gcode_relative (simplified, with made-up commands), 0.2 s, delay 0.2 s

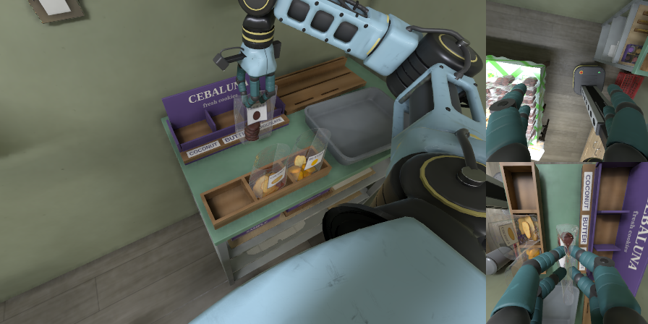R 450 -323 1071, 0 1 -100, 99 -15 0, 0, tips 18 -7 133, 19 9 133, -19 8 133, -19 -8 131. L 329 319 1221, 0 0 -100, 0 -100 0, 112, tips 19 66 131, 19 -66 131, -19 -66 131, -19 66 131. Base. Head -36 54. Camera 111 -43 1422, 47 -34 -81, -59 -81 0

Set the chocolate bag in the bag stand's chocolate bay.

T1 G91 G1 X23.1 Y-33.9 Z0.0
T2 G91 G1 X0.1 Y-0.3 Z0.0
